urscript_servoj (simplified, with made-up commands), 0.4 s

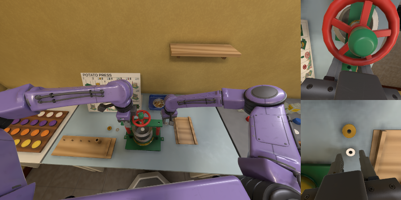R joints 103 39 54 106 -67 -71 79, 469 -163 38, 0 0 -100, 6 -100 0, 38. L joints 113 36 78 120 -43 -99 12, 389 71 220, 0 0 -100, -99 15 0, 35. Torso joints 756. Base. Head -6 49. Camera 128 -8 669, 66 -7 -75, -11 -99 0
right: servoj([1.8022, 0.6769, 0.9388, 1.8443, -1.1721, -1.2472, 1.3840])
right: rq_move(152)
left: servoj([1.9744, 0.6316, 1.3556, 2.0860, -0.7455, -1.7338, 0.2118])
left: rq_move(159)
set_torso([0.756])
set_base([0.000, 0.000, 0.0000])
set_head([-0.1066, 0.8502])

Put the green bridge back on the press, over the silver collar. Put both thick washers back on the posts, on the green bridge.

right: servoj([1.8026, 0.6773, 0.9385, 1.8457, -1.1730, -1.2469, 1.3851])
left: servoj([1.9354, 0.6342, 1.3345, 2.0978, -0.8130, -1.6874, 0.2007])
left: rq_move(254)
set_base([0.000, 0.000, -0.0001])
set_head([-0.1052, 0.8501])
